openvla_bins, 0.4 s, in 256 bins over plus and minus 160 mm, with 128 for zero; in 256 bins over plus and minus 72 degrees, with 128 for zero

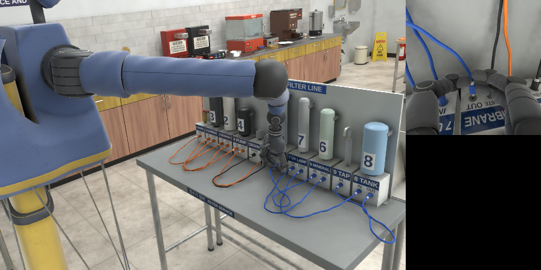R 320 148 1610, 6 85 52, -57 -40 72, 1, tips 0 -15 159, 15 5 160, -15 13 160. Camera 788, -8 -93 -36

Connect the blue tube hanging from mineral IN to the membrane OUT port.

128 129 129 129 129 126 0 128 128 128 128 128 128 128 127 128
